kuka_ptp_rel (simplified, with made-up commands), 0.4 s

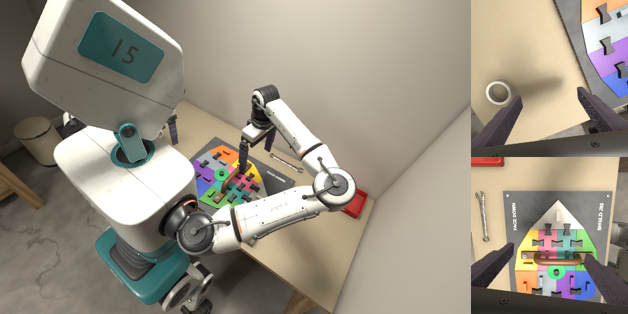R joints 110 39 -89 107 -71 98 164, 409 -150 217, 0 0 -100, -100 8 0, 128. L joints 105 64 -94 132 101 -93 -125, 331 240 137, 0 0 -100, -22 -98 0, 100. Torso joints 376. Base. Camera -92 -421 882, 52 38 -76, 63 -78 5

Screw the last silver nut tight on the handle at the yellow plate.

END
